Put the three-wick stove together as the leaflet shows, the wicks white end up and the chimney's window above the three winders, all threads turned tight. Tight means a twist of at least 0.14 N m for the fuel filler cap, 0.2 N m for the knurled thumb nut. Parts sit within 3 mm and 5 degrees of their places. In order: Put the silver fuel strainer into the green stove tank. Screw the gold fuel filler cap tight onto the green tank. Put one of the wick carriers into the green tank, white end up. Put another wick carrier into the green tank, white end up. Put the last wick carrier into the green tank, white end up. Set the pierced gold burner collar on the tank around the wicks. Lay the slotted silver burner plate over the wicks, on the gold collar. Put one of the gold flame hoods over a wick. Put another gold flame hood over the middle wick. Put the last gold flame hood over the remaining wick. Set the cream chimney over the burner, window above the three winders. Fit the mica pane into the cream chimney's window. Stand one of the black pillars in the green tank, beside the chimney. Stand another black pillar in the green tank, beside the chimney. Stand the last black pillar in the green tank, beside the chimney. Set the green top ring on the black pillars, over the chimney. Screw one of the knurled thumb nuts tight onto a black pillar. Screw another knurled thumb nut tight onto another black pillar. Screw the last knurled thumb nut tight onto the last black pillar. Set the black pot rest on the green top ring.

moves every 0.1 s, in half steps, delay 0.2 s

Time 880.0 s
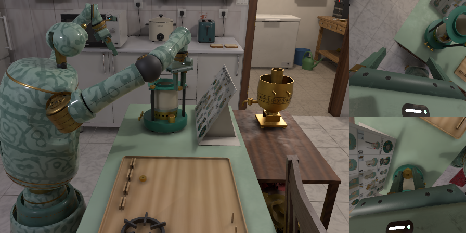C524 R508612577500600501418500443025e482571511 L424591656539590517540500408110e352583677

B514538483
B517546479
B520553475
B521557473
B522559472
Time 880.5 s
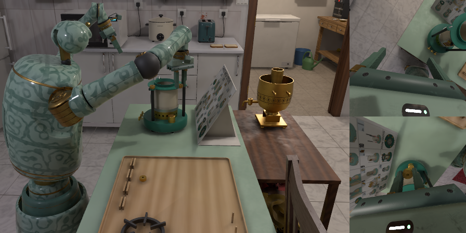C524 R509612585500600501415500447025e479571522 L429591668540590515536500407110e358583695

B522558473
R500498498 B520555474
B518549477
B515541481
B512533485
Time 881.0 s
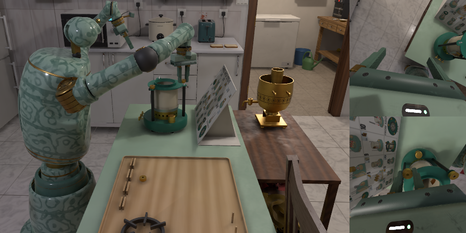C524 R513612605500600500410500457025e476571544 L443591697541591510525500403110e374583727

B508522490
hold
hold
hold
hold
